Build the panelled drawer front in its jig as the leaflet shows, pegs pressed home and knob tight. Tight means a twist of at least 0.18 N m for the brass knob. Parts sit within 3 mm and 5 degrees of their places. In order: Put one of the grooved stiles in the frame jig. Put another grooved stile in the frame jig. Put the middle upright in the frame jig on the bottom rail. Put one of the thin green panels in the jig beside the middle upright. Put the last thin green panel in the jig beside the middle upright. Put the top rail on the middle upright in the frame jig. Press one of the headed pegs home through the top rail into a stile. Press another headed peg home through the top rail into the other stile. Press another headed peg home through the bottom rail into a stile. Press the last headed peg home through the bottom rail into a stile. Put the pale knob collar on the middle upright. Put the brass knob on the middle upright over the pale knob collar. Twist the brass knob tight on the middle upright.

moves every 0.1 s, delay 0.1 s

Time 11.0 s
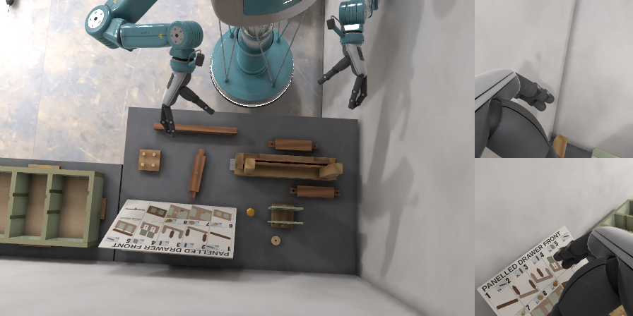C582 R468748307548555432414513450096t515488623i521606624m504606625e407753375 L570764333451552430433529569096t515512623i521394624m504394625e606798426

hold
B501497499
B502490495
B504480490
B507470486
B509460482
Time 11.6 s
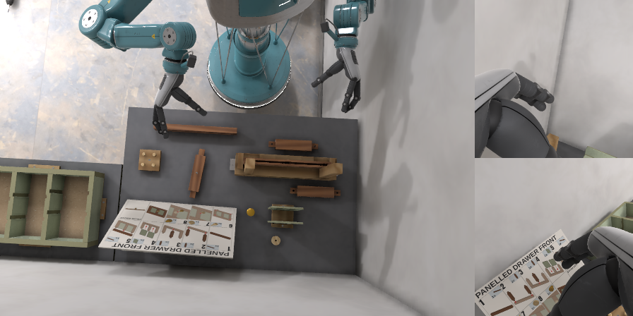C582 R458748305546555430413513452096t515488623i521606624m504606625e398753374 L560764328449552432435529570096t515512623i521394624m504394625e598798420

B510452478
B511446474
B512441472
B513437470
B513434469
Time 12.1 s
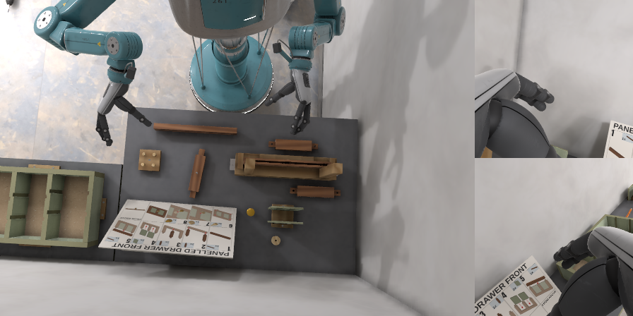C582 R411748297538555426408513462096t515488623i521606624m504606625e364753373 L516764309442552438443529577096t515512623i521394624m504394625e567798400

B513434469
B513435470
B513438471
B512442472
B511447475
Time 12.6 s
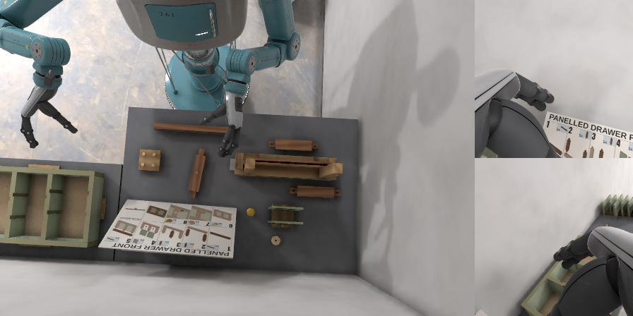C582 R364748296530555422405513473096t515488623i521606624m504606625e325752377 L469764296436553444452529583096t515512623i521394624m504394625e530798380

B510454478
B508462482
B506471486
B504481491
B502491496
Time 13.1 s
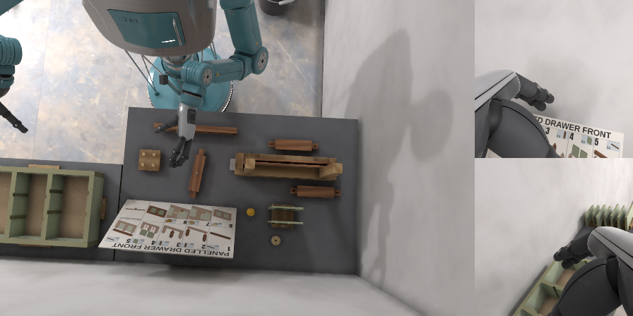C582 R341748297526555421403513478096t515488623i521606624m504606625e303752380 L446764292433553448456529585096t515512623i521394624m504394625e508798371

hold
hold
hold
hold
hold
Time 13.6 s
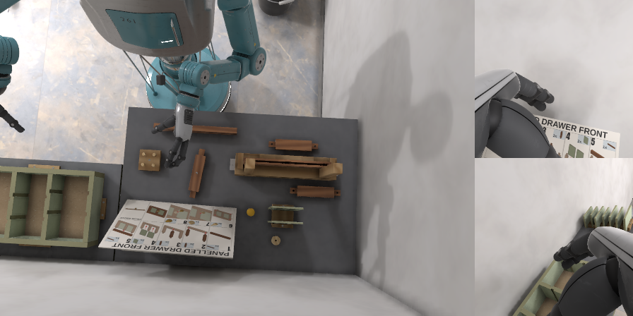C582 R341748297526555421403513478096t515488623i521606624m504606625e303753380 L446764292433552448457529585096t515512623i521394624m504394625e508798371

hold
hold
R500501500 L500501500
R500506500e505518496 L500506500e486512506
R500514499e510537492 L500515499e475525510
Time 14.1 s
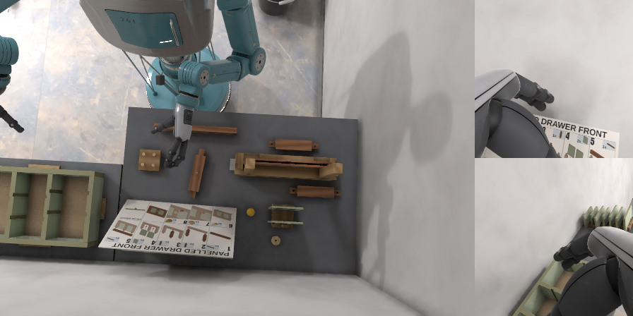C582 R341748297526555420403513478096t515488623i521606624m504606625e303755380 L446765292433552448457529585096t515512623i521394624m504394625e506800372

R500523499e514548490 L499523499e472532511
R500528499e515551491 L499527499e474532513
R500528499e515549492 L500527500e477530512
R500524500e515545491 L501524500e481527508
R500521500e514541490 L500521500e483525504
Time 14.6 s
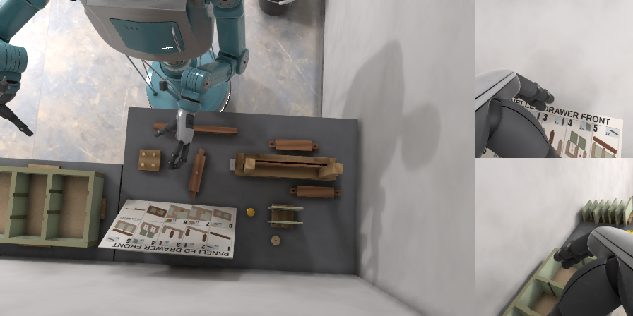C582 R341763297526555421403513478096t515488623i521606624m504606625e311780376 L446779292433552448457529585096t515512623i521394624m504394625e493816378

R500521500e517542489 L500521500e482525504
R500520500e520543486 L500520500e480524504
R500515501e523540481 L500514501e478522499
Re519526484 L500506501e480513500
Le488504501
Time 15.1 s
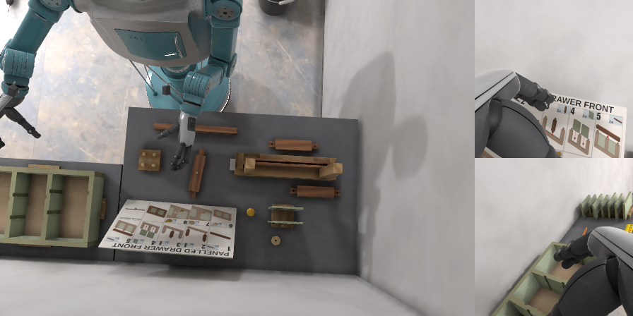C582 R341770297526555421404513477096t515488623i521606624m504606625e320800368 L446786292433553448457529585096t515512623i521394624m504394625e483827379

hold
hold
hold
hold
R500500500
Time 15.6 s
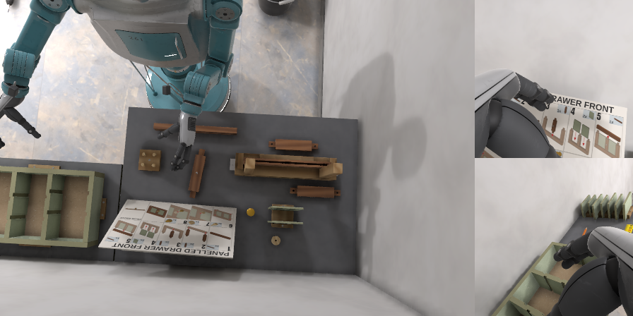C582 R341770297526555421403513478096t515488623i521606624m504606625e321800368 L446786292433552448457529585096t515512623i521394624m504394625e482827379

Li501500500m501500500
Li502500500
Li502500500m502500500
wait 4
L508500494501500497500t500498501i500505501m500502500e515498488
L517501487502501493500t500493501i500508501m500508500e533494475
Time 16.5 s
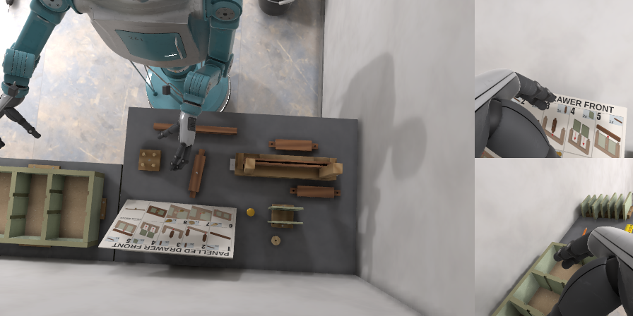C582 R340770297526555421403513478096t515488623i521606624m504606625e321800368 L448786290434555448458530586096t515511623i523398625m506395625e484827377

L528502478504501488500t500489501i501507501m500511500e553487464
L536503472505501485500t500494501i501505500m500505500e558479461
L543503468505501483500i500504500m500504500e550476465
L546504467506501482500e540475471
L549505468507501481500i500501500
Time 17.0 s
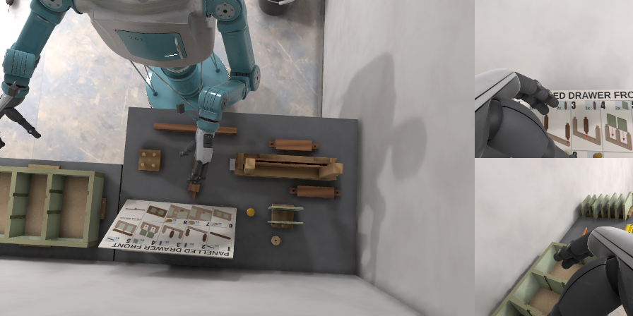C582 R341770297526555421403513478096t515488623i521606624m504606625e321800368 L466788277450574455467532589082t515503625i524406626m506404625e509817360

L551507471507500482500t500500499
L552509475507500482500
L552510478506500483500t500496501i500503500m500503500
L553511480507500483500t500499500i500499500m500501500
L553512482507499484500t500497500i500501500m500502500
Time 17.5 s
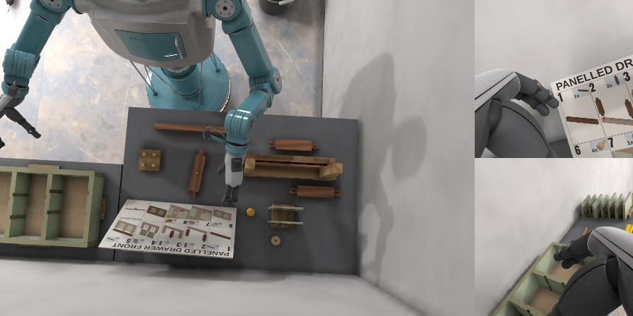C582 R341770297526555421403513478096t515488623i521606624m504606625e321800368 L495794264476591466478529593079t516501625i524407626m506407625e525805353

L554513484507499484500t500491501i500504501m500504500
L554514486507499484500t500501500i500499500m500499500
L554515487507498485500t500502499
L554516488507498485500
L553517489507499485500
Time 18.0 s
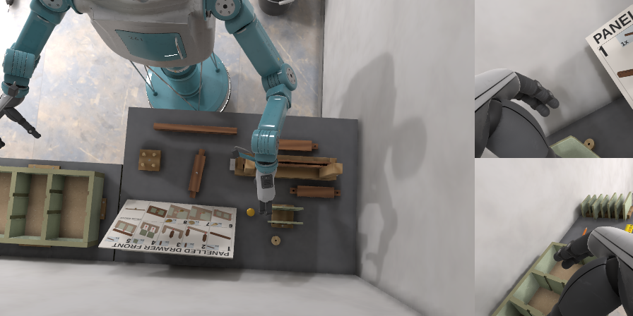C582 R341770297526555421403513478096t515488623i521606624m504606625e321800368 L524802257504598479483521596079t515500625i524406626m506406625e534795352

L553519491508499485500
L553522493508499485500
L552525495507499485500
L549529499507499485500
L547532503508499486500
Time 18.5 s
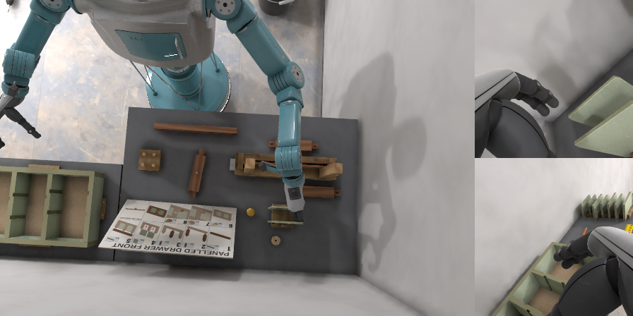C582 R341770297526555421403513478096t515488623i521606624m504606625e321800368 L556816255532595495486510599079t515500624i524406626m506406625e538790351

L544537508508500487500
L540542511508500488500
L534546511507500489500
L526548508505500491500
L514549505
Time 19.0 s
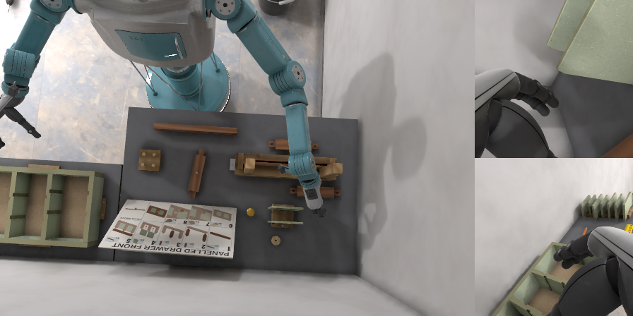C582 R341770297526555421403513478096t515488623i521606624m504606625e321800368 L574836260548587506487500599079t515500624i524406626m506406625e537792352

L504547502
L500537500
L499525499
L499512500
L500504500
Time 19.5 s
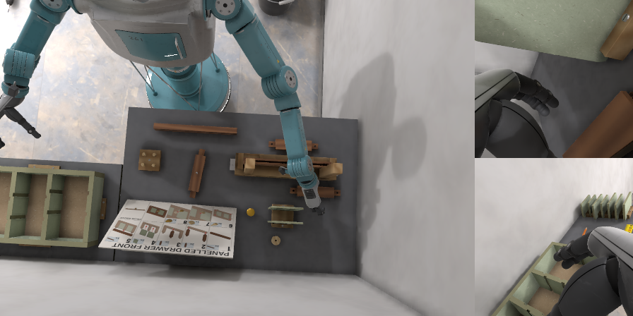C582 R341770297526555421403513478096t515488623i521606624m504606625e321800368 L575853260549587506487500599079t515500624i524406626m506406625e532795350

hold
hold
L498507501501500500500
L496514501
L496517501
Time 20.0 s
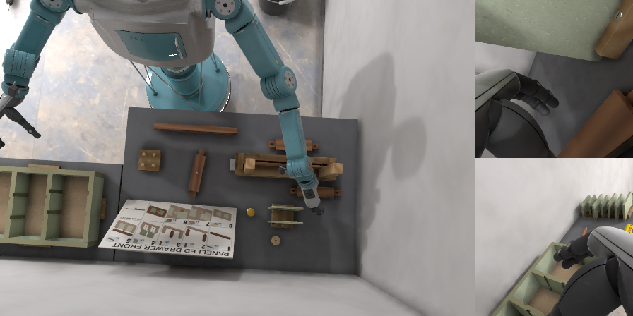C582 R341770297526555421403513478096t515488623i521606624m504606625e321800368 L574856260549587507487500599079t515500624i524406626m506406625e531795349

L498515501
L499513500
L500511500
L500507500
L500503500
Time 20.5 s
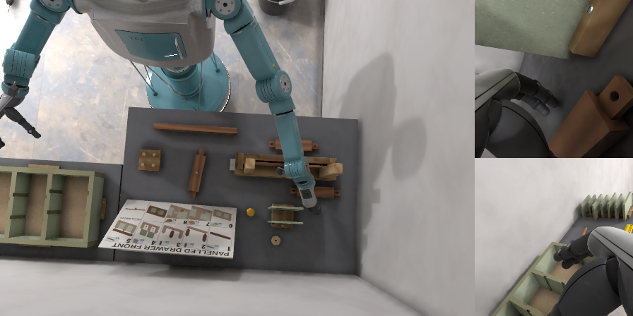C582 R341770297526555421403513478096t515488623i521606624m504606625e321800368 L574862261550587507487500599079t515500624i524406626m506406625e528795346

hold
Lt500496500i500502500m500503500
Lt500490500i500508500m500508500
Lt500487500i500511500m500512500
Lt500487500i501512500m500512500
Lt500489500i501511500m500512500
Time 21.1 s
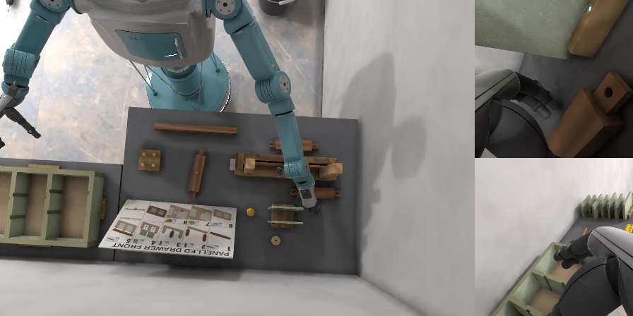C582 R341770297526555421403513478096t515488623i521606624m504606625e321800368 L573862260550587506487500599060t516490624i523413625m506416625e527795346

Lt499490500i501512500m500512500
Lt499491500i500512500m500512500
Lt500491500i500512500m500505500
Lt500498500i500501500m500502499
Lt501487497i500501499m500508497
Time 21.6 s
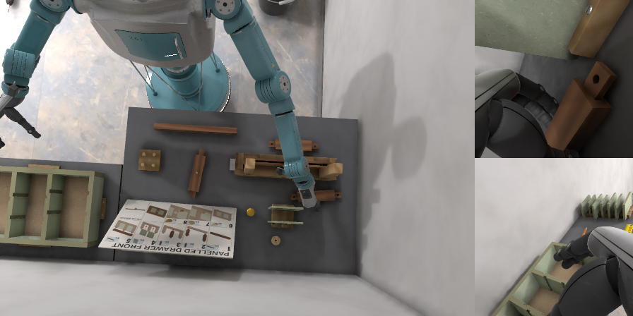C582 R341770297526555421403513478096t515488623i521606624m504606625e321800368 L573861260550587506487500599036t515480625i524429626m506428626e528795346

Lt502476493i499506498m500513495
Lt503474492i499508498m500514495
Lt502473492i499512498m499519494
hold
hold
Lt502473491
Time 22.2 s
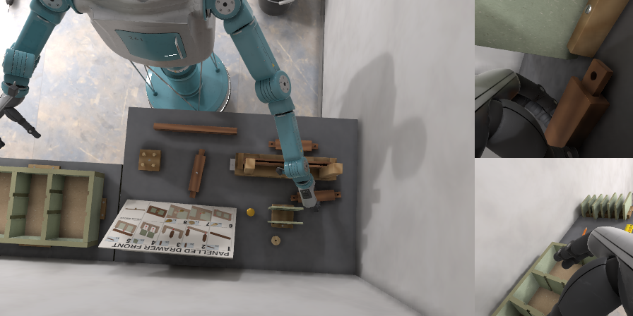C582 R341770297526555421403513478096t515488623i521606624m504606625e321800368 L573861260550587506487500599033t516477624i523430625m506428626e528795346

hold
L501500501
L502492500
L504481498
L504465496498499502500t500480495i500507499m500515495
L502454498495498505500t500482496i500506499
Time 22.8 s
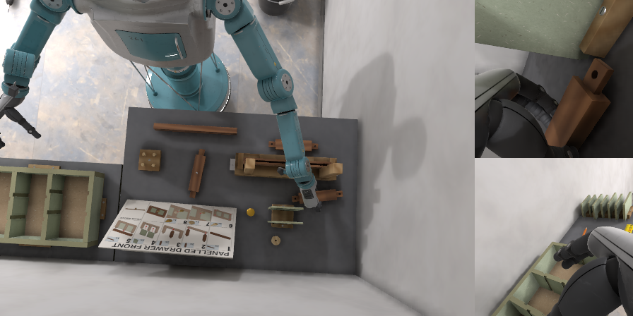C582 R341770297526555421403513478096t515488623i521606624m504606625e321800368 L575851260548588506486501599033t516477624i523430625m506428626e531795348

L494450502489495512500t500479494i500507498m500516494
L487450507485493517500t500476493i499508498m500517494e528501531
L482451509482492520500t500473492i499509498m499517493
L480454510481492521500m499518493
L480457510482491521500t501472492
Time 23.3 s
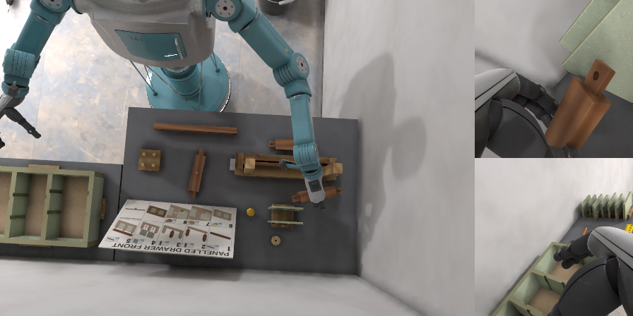C582 R341770297526555421403513478096t515488623i521606624m504606625e321800368 L566827263519597482470523593033t516478624i523430625m506428626e544796364

L480459510483490521500
L478462510484488521500
L477466511486486521500t501473492
L479476511491483520500
L479486512496480519500
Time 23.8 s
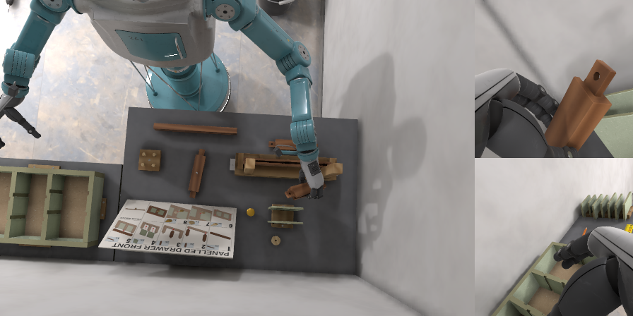C582 R341770297526555421403513478096t515488623i521606624m504606625e321800368 L555810267494592462442528577033t516478624i523430625m507428626e543801372

L474495517497478518500
L468500524494478517500
L463503531490478517500t500474492i500508498
L460504534487479516500
L458504536485480514500
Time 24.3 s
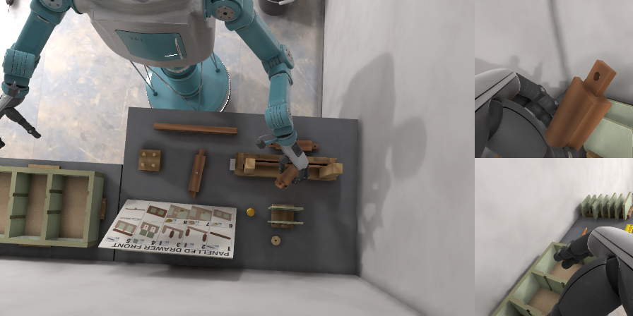C582 R341770297526555421403513478096t515488623i521606624m504606625e321800368 L537809280484582445412513545033t515478624i524430625m507428626e529816378

L457505536483481514500e453531534
L456505536482482514500
L457506533483482513500e451520537
L460508525484483512500e465512531
L465509515486487510500e480505522
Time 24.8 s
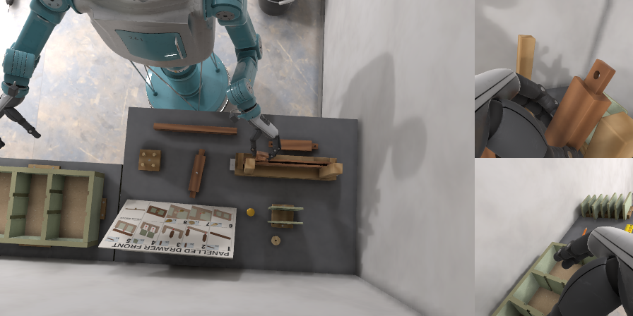C582 R341770297526555421403513478096t515488623i521606624m504606625e321800368 L517811296491557418401500511033t517476624i524428625m506428626e506828396

L476509501492493506500i499511497e497501507
L490509490497497502500e509497493
L498506489t501474492m499519493e510498492
hold
hold
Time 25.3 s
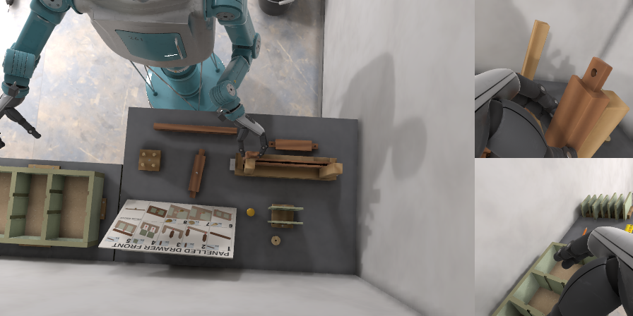C582 R341770297526555421403513478096t515488623i521606624m504606625e321800368 L510814294494550414400495504033t515477624i524430625m506428626e507828396

hold
hold
L499501499499500497500
L498503499497499494500
L498504499497499495500
